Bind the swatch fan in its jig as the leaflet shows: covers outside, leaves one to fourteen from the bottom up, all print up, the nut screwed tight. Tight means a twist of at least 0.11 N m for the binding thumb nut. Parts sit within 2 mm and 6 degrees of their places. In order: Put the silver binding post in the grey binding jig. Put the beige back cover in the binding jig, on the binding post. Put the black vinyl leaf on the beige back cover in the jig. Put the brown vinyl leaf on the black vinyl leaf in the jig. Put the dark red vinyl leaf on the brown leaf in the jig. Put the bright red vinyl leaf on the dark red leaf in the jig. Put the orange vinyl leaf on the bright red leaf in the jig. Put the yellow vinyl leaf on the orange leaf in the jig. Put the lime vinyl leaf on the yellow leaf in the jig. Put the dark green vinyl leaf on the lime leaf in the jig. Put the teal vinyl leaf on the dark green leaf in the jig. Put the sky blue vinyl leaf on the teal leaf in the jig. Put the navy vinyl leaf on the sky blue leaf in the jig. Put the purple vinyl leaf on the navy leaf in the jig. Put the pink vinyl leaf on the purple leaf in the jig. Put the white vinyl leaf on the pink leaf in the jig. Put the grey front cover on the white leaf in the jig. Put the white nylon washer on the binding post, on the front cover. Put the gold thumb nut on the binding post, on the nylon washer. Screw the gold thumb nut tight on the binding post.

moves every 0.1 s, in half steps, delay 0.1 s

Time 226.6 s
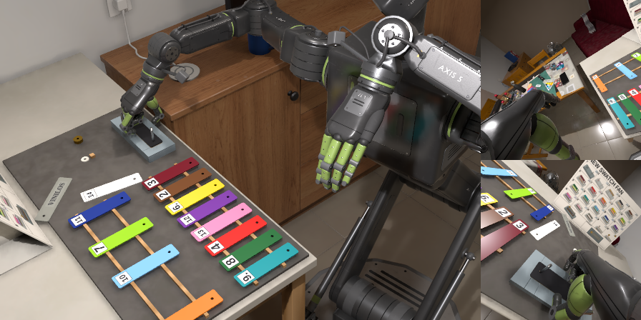C541 R421765591500600500424500435031t516516607i516579608m506544574r490540566l479539560e499722651 L531692465500600500567499574096t515512623i521394624m504394625r487393622l472396602e607665439

R522468466500468500500
R524476463500466500500e483504492
R526486463500464500500
R526494465500464498500
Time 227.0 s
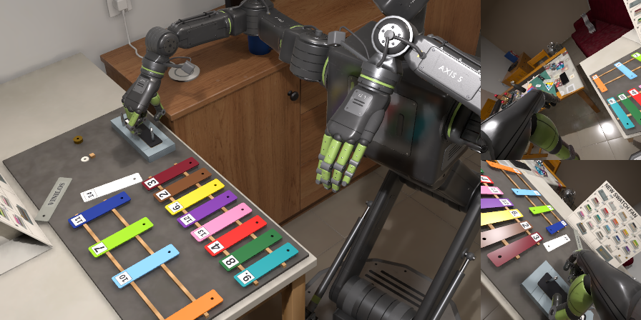C541 R426761584500600500440500420031t516516607i516579608m506544574r490540566l479539560e497722650 L532692465500600500567499574096t515512623i521394624m504394625r487393622l472396602e607665439

R524496465500466498500
R524498465500466500500
R526498463500464500500
R526498463500464498500
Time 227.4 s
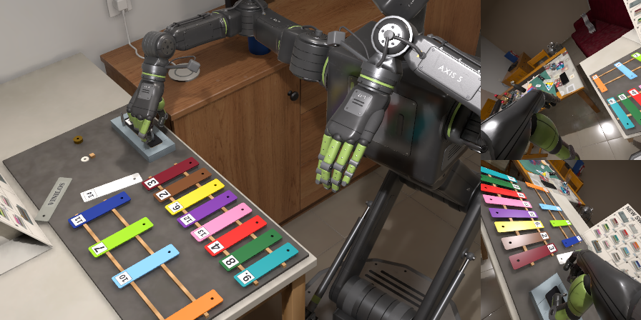C541 R431760577499600500464500407031t516516607i516579608m506544574r490540566l479539560e493721649 L531692465500600500567499574096t515512623i521394624m504394625r487393622l472396602e607665439

R526498463500464498500e476500487
R524500465500464500500
R524498465500464500500
R526500465500466500500
